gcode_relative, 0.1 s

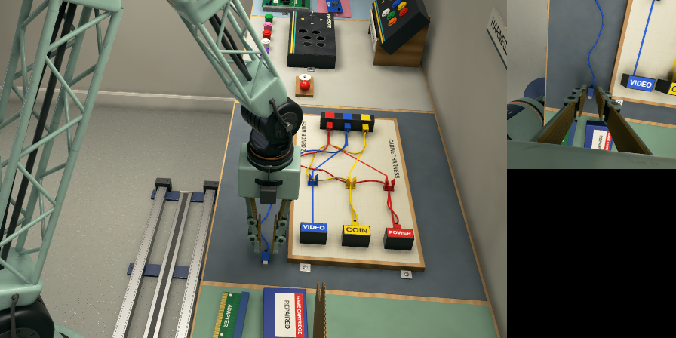R 366 -417 51, 0 0 -100, 2 -100 0, 26. Base. Camera -483 -445 978, 76 5 -65, 8 -100 1

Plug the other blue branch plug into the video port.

G91 G1 X-0.2 Y0.1 Z-6.8 A0.2 B0.2 C0.0 S25.7
